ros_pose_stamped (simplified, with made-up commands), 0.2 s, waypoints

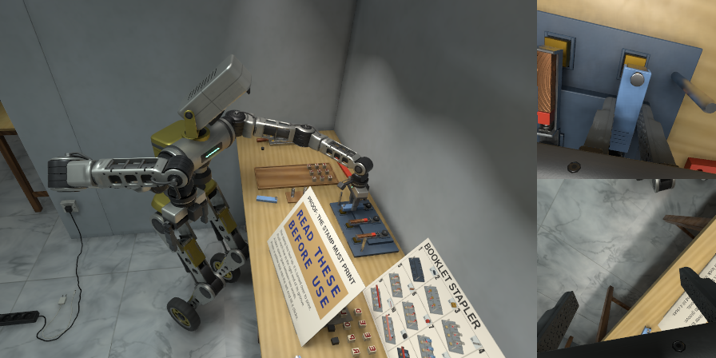R 315 -341 328, 0 0 -100, 0 100 0, 110. L 587 329 52, 0 0 -100, -66 75 -1, 24. Base. Camera 804 -753 1009, -40 67 -63, 84 54 4
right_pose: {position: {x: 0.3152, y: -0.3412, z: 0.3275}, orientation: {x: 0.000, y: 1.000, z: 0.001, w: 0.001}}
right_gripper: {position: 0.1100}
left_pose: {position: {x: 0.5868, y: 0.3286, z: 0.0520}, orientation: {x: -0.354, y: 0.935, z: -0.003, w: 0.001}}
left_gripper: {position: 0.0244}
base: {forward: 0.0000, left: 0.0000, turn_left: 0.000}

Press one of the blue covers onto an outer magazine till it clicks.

right_pose: {position: {x: 0.3173, y: -0.3402, z: 0.3277}, orientation: {x: 0.000, y: 1.000, z: 0.000, w: 0.000}}
left_pose: {position: {x: 0.5869, y: 0.3286, z: 0.0499}, orientation: {x: -0.354, y: 0.935, z: -0.001, w: -0.001}}
left_gripper: {position: 0.0178}
